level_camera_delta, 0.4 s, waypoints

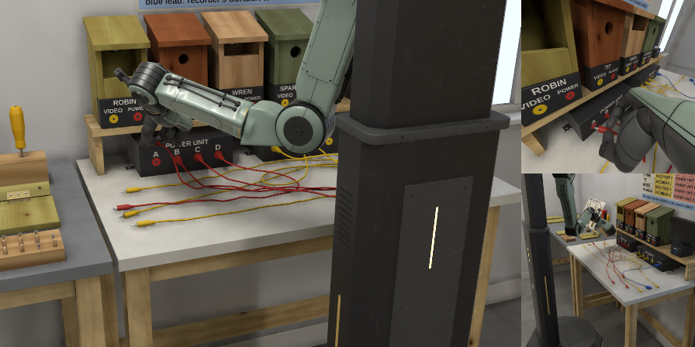R -245 523 1531, -39 87 31, 67 3 74, 0, tips 22 43 129, 24 67 132, 8 54 76, -14 52 68. Base. Camera 630, 1 36 93, 100 -1 0

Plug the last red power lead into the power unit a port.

R509534511500534498501t501510495i502490494m500500500r500500500 B500500500
